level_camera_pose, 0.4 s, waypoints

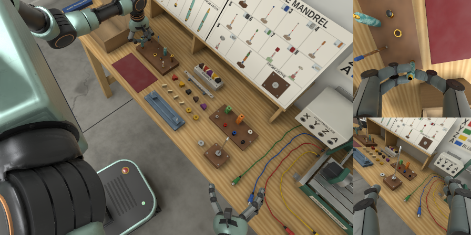R 209 732 116, 34 36 87, 90 -39 -19, 126, tips 0 -75 146, 12 74 147, -12 74 147. L -129 859 822, 2 100 6, -89 5 -45, 5, tips 0 12 129, 12 -10 131, -12 -10 131. Base. Camera 927, 4 90 44, 100 -4 0
R552683279534536587590461481126t500500500i500500500m500500500 L468715456502600506411505455005t500500500i500500500m500500500 B500500500

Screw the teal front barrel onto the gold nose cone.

L468715455498600508473508404000t500498499i500503499m500502499
